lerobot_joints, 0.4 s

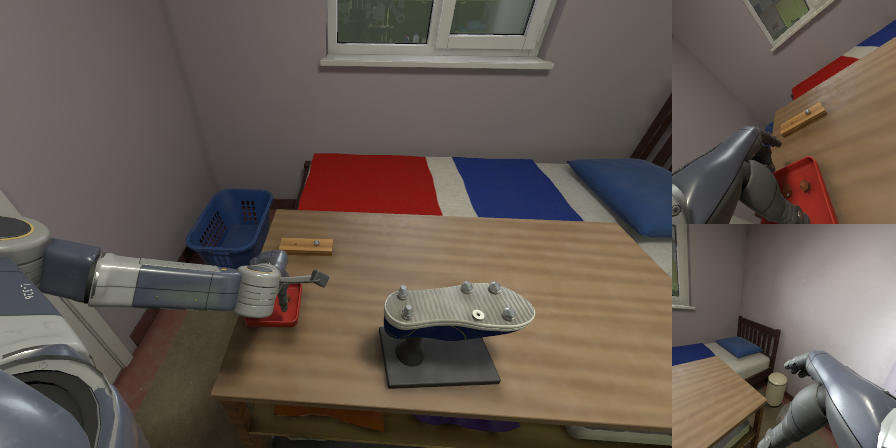R joints 96 53 -11 121 66 -103 29, 302 -501 374, 61 8 -79, 60 -70 39, 96, tips 15 -12 123, 21 106 124, 4 106 125, -13 107 122, -28 104 102. L joints 63 87 -120 109 18 -63 108, 511 320 72, 23 7 -97, -85 -47 -24, 69, tips 15 10 124, 15 -105 124, 6 -43 74, -10 -40 66, -21 -38 59. Torso joints 543. Base. Head 22 39. Camera 112 31 636, 72 29 -63, 37 -93 0
{"right_j1.pos": 95.6, "right_j2.pos": 53.3, "right_j3.pos": -10.5, "right_j4.pos": 121.1, "right_j5.pos": 66.1, "right_j6.pos": -102.9, "right_j7.pos": 28.8, "right_grip.pos": 100, "right_thumb_x.pos": 14.9, "right_thumb_y.pos": -12.0, "right_thumb_z.pos": 123.1, "right_index_x.pos": 21.1, "right_index_y.pos": 105.6, "right_index_z.pos": 124.2, "right_middle_x.pos": 3.9, "right_middle_y.pos": 106.3, "right_middle_z.pos": 125.3, "right_ring_x.pos": -12.5, "right_ring_y.pos": 106.7, "right_ring_z.pos": 121.6, "right_little_x.pos": -28.1, "right_little_y.pos": 104.4, "right_little_z.pos": 102.2, "left_j1.pos": 63.1, "left_j2.pos": 86.7, "left_j3.pos": -119.9, "left_j4.pos": 109.2, "left_j5.pos": 18.2, "left_j6.pos": -63.4, "left_j7.pos": 107.6, "left_grip.pos": 71, "left_thumb_x.pos": 15.1, "left_thumb_y.pos": 9.6, "left_thumb_z.pos": 123.6, "left_index_x.pos": 15.2, "left_index_y.pos": -104.6, "left_index_z.pos": 123.8, "left_middle_x.pos": 5.8, "left_middle_y.pos": -43.5, "left_middle_z.pos": 73.9, "left_ring_x.pos": -10.1, "left_ring_y.pos": -40.4, "left_ring_z.pos": 66.0, "left_little_x.pos": -21.5, "left_little_y.pos": -38.5, "left_little_z.pos": 59.2, "t1.pos": 543.4, "forward.pos": 0.0, "left.pos": 0.0, "turn_left.pos": 0.0, "pan.pos": 21.7, "tilt.pos": 39.1}

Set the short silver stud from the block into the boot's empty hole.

{"right_j1.pos": 95.6, "right_j2.pos": 53.3, "right_j3.pos": -10.6, "right_j4.pos": 121.1, "right_j5.pos": 66.1, "right_j6.pos": -102.9, "right_j7.pos": 28.8, "right_grip.pos": 100, "right_thumb_x.pos": 14.9, "right_thumb_y.pos": -12.0, "right_thumb_z.pos": 123.1, "right_index_x.pos": 21.1, "right_index_y.pos": 105.6, "right_index_z.pos": 124.3, "right_middle_x.pos": 3.9, "right_middle_y.pos": 106.3, "right_middle_z.pos": 125.3, "right_ring_x.pos": -12.6, "right_ring_y.pos": 106.7, "right_ring_z.pos": 121.6, "right_little_x.pos": -28.2, "right_little_y.pos": 104.3, "right_little_z.pos": 102.2, "left_j1.pos": 62.6, "left_j2.pos": 87.4, "left_j3.pos": -119.3, "left_j4.pos": 107.2, "left_j5.pos": 20.0, "left_j6.pos": -60.5, "left_j7.pos": 105.4, "left_grip.pos": 64, "left_thumb_x.pos": 15.3, "left_thumb_y.pos": -1.2, "left_thumb_z.pos": 125.0, "left_index_x.pos": 15.2, "left_index_y.pos": -98.0, "left_index_z.pos": 125.6, "left_middle_x.pos": 5.8, "left_middle_y.pos": -43.5, "left_middle_z.pos": 74.1, "left_ring_x.pos": -10.1, "left_ring_y.pos": -40.4, "left_ring_z.pos": 66.5, "left_little_x.pos": -20.8, "left_little_y.pos": -38.7, "left_little_z.pos": 58.5, "t1.pos": 543.4, "forward.pos": 0.0, "left.pos": 0.0, "turn_left.pos": 0.0, "pan.pos": 21.7, "tilt.pos": 39.1}
